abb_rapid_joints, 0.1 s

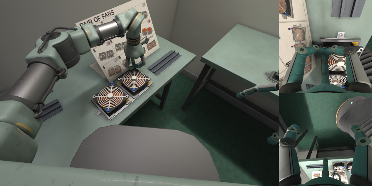R joints 109 80 -89 137 -118 125 91, 298 -357 194, 0 0 -100, -24 97 0, 142, tips 0 -82 147, 71 41 147, -71 41 147. L joints 82 13 -85 64 -134 109 -84, 602 72 54, 0 0 -100, -16 -99 0, 0, tips 0 6 131, 6 -4 131, -6 -4 131. Torso joints 317. Base. Camera 95 3 542, 57 5 -82, 8 -100 0
T_ROB_R: MoveAbsJ [108.9,79.9,-89.2,136.8,-117.8,125.4,90.7], vmax, fine, tool0;
T_ROB_R: g_MoveTo 142.1;
T_ROB_R: Set_thumb [0.0,-81.8,146.7];
T_ROB_R: Set_index [70.7,40.8,146.7];
T_ROB_R: Set_middle [-70.7,40.8,146.7];
T_ROB_L: MoveAbsJ [82.3,13.1,-84.6,64.0,-133.5,109.0,-83.5], vmax, fine, tool0;
T_ROB_L: g_MoveTo 0.0;
T_ROB_L: Set_thumb [0.0,5.6,131.4];
T_ROB_L: Set_index [5.8,-3.8,131.4];
T_ROB_L: Set_middle [-5.6,-3.6,131.2];
Set_torso [317.4];
Set_base [0.0,0.0,0.0];

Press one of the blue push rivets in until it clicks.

T_ROB_R: MoveAbsJ [109.2,80.2,-89.0,137.4,-117.6,125.6,90.8], vmax, fine, tool0;
T_ROB_L: MoveAbsJ [83.4,17.3,-84.3,77.5,-133.8,112.4,-76.1], vmax, fine, tool0;
T_ROB_L: g_MoveTo 3.2;
T_ROB_L: Set_thumb [0.0,10.4,132.3];
T_ROB_L: Set_index [8.7,-4.8,132.2];
T_ROB_L: Set_middle [-8.7,-4.6,132.2];
Set_base [0.1,0.1,0.0];
